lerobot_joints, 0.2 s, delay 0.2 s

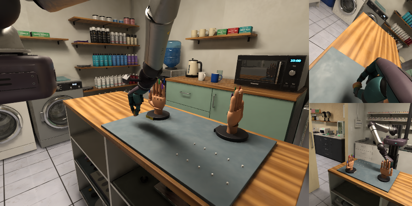R joints 36 79 52 99 -37 26 -69, 477 142 76, 0 0 -100, 2 100 0, 2, tips 15 34 124, 16 58 125, 6 43 71, -10 40 63, -21 40 57. Torso joints 879. Base. Camera 92 -463 333, 61 74 -29, 77 -64 0
{"j1.pos": 35.7, "j2.pos": 78.7, "j3.pos": 52.2, "j4.pos": 99.0, "j5.pos": -36.9, "j6.pos": 26.3, "j7.pos": -69.4, "grip.pos": 2, "thumb_x.pos": 15.1, "thumb_y.pos": 33.6, "thumb_z.pos": 123.8, "index_x.pos": 15.8, "index_y.pos": 58.2, "index_z.pos": 125.1, "middle_x.pos": 6.2, "middle_y.pos": 43.4, "middle_z.pos": 71.4, "ring_x.pos": -9.9, "ring_y.pos": 40.2, "ring_z.pos": 62.8, "little_x.pos": -21.2, "little_y.pos": 39.6, "little_z.pos": 56.6, "t1.pos": 879.0, "forward.pos": 0.0, "left.pos": 0.0, "turn_left.pos": 0.0}

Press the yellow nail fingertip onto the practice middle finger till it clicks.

{"j1.pos": 39.8, "j2.pos": 63.9, "j3.pos": 46.1, "j4.pos": 103.9, "j5.pos": -27.2, "j6.pos": 11.1, "j7.pos": -48.6, "grip.pos": 0, "thumb_x.pos": 16.9, "thumb_y.pos": 51.3, "thumb_z.pos": 117.3, "index_x.pos": 18.7, "index_y.pos": 41.8, "index_z.pos": 118.6, "middle_x.pos": 6.3, "middle_y.pos": 43.6, "middle_z.pos": 66.5, "ring_x.pos": -9.9, "ring_y.pos": 40.2, "ring_z.pos": 58.9, "little_x.pos": -21.1, "little_y.pos": 40.6, "little_z.pos": 54.1, "t1.pos": 878.9, "forward.pos": -0.1, "left.pos": 0.0, "turn_left.pos": 0.0}
